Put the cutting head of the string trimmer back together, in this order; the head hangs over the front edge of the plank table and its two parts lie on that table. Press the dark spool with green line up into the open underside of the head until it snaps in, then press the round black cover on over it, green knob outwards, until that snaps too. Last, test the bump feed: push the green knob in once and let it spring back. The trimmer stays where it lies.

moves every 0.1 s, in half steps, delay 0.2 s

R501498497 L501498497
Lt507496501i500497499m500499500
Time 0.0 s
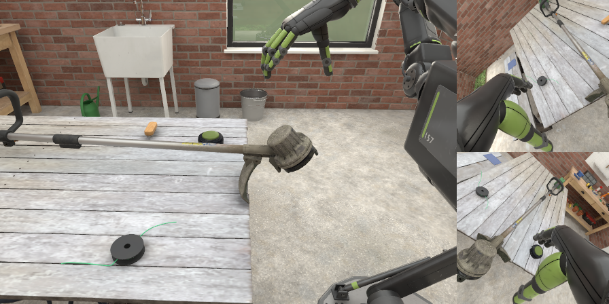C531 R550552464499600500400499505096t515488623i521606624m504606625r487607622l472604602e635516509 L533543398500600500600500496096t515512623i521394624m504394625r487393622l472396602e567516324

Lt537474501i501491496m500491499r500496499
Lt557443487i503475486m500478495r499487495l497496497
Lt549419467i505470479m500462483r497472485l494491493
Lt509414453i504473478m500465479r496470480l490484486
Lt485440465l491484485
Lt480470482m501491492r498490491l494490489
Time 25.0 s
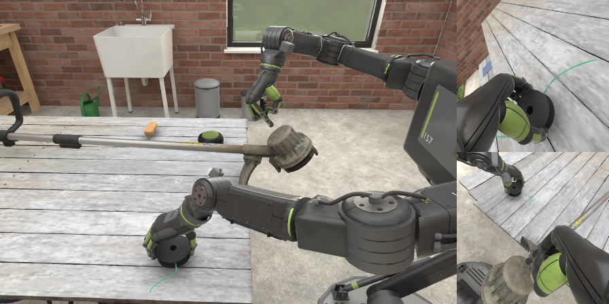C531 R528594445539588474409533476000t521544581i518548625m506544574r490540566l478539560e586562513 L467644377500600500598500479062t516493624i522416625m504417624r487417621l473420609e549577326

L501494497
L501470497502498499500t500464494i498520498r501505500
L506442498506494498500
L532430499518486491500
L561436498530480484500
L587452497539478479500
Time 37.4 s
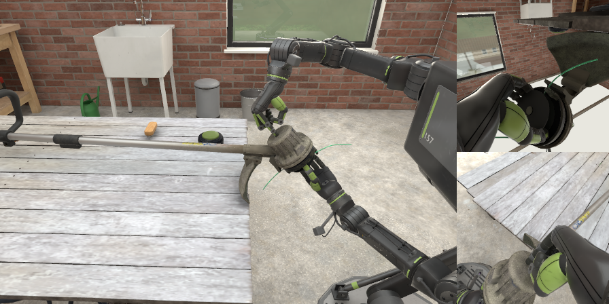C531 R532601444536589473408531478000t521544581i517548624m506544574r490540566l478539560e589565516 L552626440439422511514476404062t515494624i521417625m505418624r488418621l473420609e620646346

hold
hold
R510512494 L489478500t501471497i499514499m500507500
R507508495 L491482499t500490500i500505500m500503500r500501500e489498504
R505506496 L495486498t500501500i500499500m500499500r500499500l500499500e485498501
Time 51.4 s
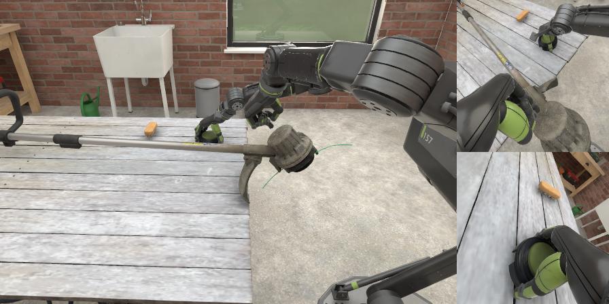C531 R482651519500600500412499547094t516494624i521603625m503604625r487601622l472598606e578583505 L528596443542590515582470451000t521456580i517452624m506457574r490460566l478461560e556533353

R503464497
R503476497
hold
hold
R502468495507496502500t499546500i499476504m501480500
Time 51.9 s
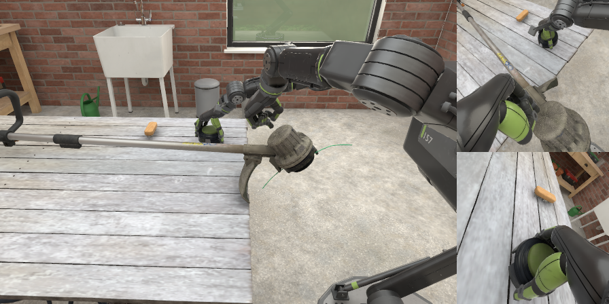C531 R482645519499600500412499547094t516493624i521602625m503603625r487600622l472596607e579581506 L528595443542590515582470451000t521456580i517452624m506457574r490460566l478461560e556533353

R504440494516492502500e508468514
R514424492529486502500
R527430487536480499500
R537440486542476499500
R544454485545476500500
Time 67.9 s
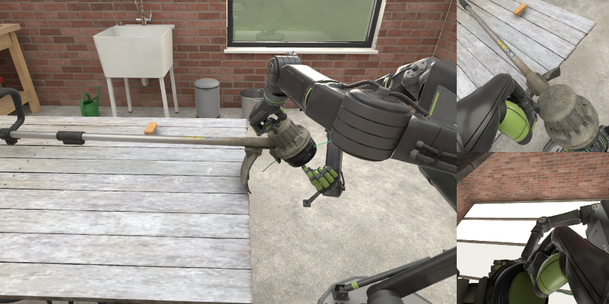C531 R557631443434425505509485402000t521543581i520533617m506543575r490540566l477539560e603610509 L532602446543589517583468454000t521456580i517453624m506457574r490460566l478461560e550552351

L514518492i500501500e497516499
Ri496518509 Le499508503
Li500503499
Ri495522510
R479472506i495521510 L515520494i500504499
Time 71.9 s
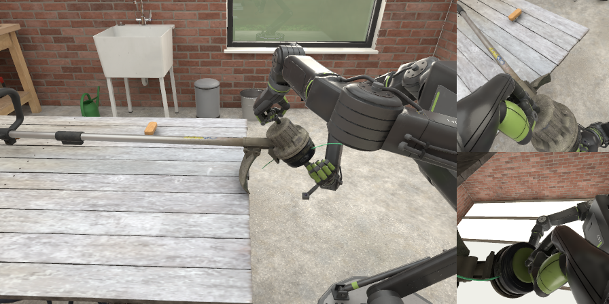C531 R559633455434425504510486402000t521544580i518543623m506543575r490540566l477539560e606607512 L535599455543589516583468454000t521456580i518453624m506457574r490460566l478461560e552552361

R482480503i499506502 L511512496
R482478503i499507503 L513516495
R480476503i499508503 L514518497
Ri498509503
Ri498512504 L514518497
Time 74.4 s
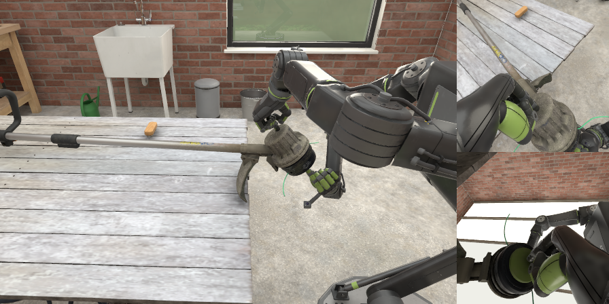C531 R558633443435424505509486401000t521544580i516555627m506543575r490540566l477539560e603611507 L533598443543589517583469454000t521456580i517449625m506457574r490460566l478461560e550551348

Li500503499
R497492499i499500500
Ri500499500
Ri500498499
R498490501 L513510495i501504498
R500488504i500498499 L513508495
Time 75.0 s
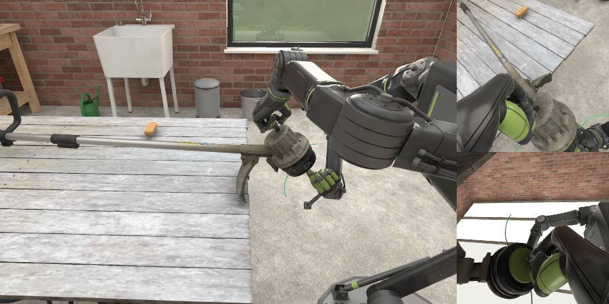C531 R558633442435424505509485401000t521544580i516554626m506543575r490540566l478539560e602612507 L533598443543589517583469454000t521456580i517449625m506457574r490460566l478461560e550551348

R501486508i501496499 L511508496
R502486512i501495499 L511506496
R499488515i501494498
R498492516
R494494513
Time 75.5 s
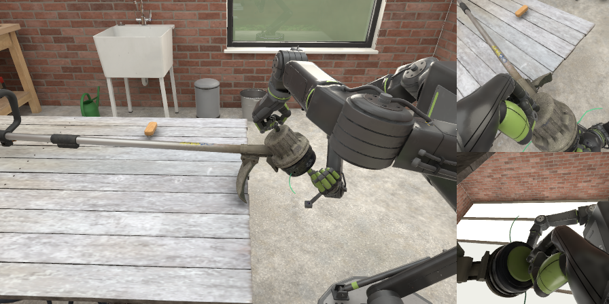C531 R559632443435424505510486401000t521544580i517553626m506543575r490540566l477539560e603610508 L533598442543589517583468454000t521456580i517450625m506457574r490460566l478461560e550551348

R495498508i501495498 L509504496i500503499
R500502504 L507500497
R508508499i501494498 L503496497
R520518497i500497500 L496488500i500502499
R526526496i500501501 L490480497
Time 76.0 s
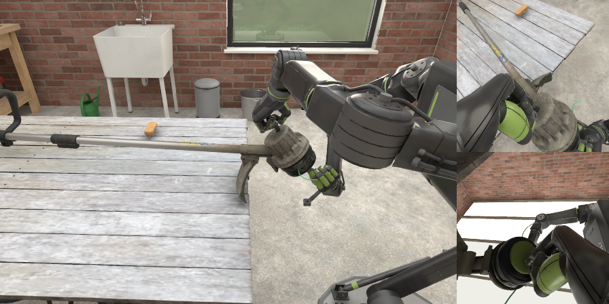C531 R559633446435424505509485402000t521544580i518545623m506543575r490540566l477539560e604611508 L533598442543589516583468454000t521456580i517451625m506457574r490460566l478461560e550551348

R533532507i499503501 L494466483
R536538521i499504502 L500456466
R540542527 L506448453
R543542529i500501501e529526491 L507446452
R537536524i500501500e529524491 L508454460
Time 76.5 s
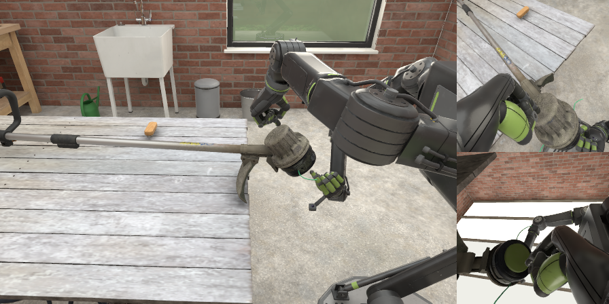C531 R567642449435424505509485401000t521544580i517547624m506543575r490540566l478539560e607616506 L532590438544589515582467454000t521456580i518455624m506457574r490460566l478461560e550547343

R527528520 L506466470
R514514510 L504480481
Ri500502501
Ri500502501
hold
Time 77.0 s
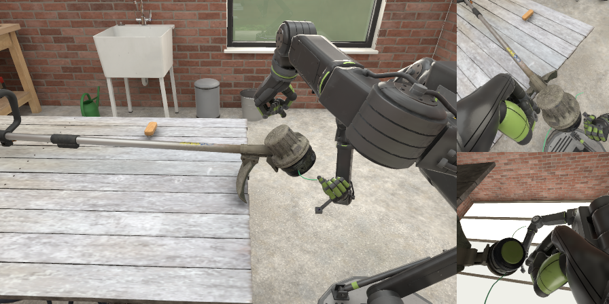C531 R574649454435424505509486401000t521544580i518545624m506543575r490540566l478539560e612619504 L533582430544589516582468454000t521456580i518455624m506457574r490460566l478461560e551543338

Ri499501500
R502498499
hold
hold
Ri500502501
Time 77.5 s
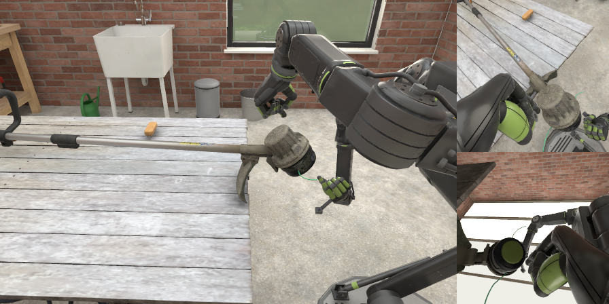C531 R574649454435424505509485401000t521544580i518545624m506543575r490540566l478539560e612620504 L533582430544589515582467454000t521456580i518455624m506457574r490460566l478461560e551543338

hold
hold
hold
hold
hold
hold
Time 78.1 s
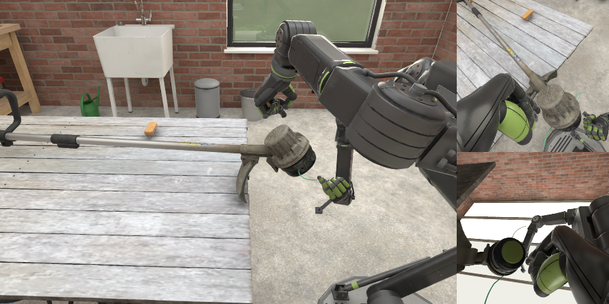C531 R574649454435424505509485401000t521544580i518547624m506543575r490540566l478539560e612619504 L533582430544589515582467454000t521456580i518455624m506457574r490460566l478461560e551544338

hold
hold
hold
hold
hold
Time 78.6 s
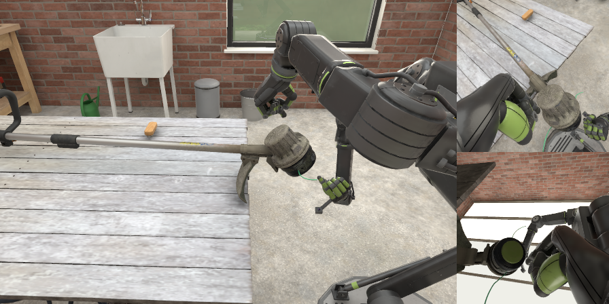C531 R574649454435424505509485401000t521544580i518547624m506543575r490540566l478539560e612619504 L533582430544589515582467454000t521456580i518455624m506457574r490460566l478461560e551544338

done
